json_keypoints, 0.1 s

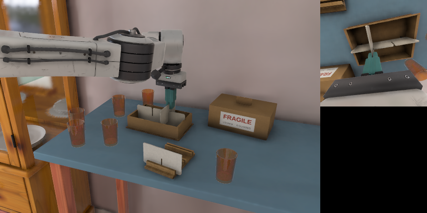R 958 -182 85, 0 0 -100, 2 100 0, 2. Base. Camera 136 -533 461, 83 40 -39, 43 -90 0
{"arm": {"points": [958.2, -182.0, 205.0, 957.6, -192.3, 85.0, 958.0, -170.8, 85.0]}, "base": [0.0, 0.0, 0.000]}

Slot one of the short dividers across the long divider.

{"arm": {"points": [958.0, -181.9, 184.6, 957.7, -191.6, 64.5, 958.2, -171.6, 64.6]}}
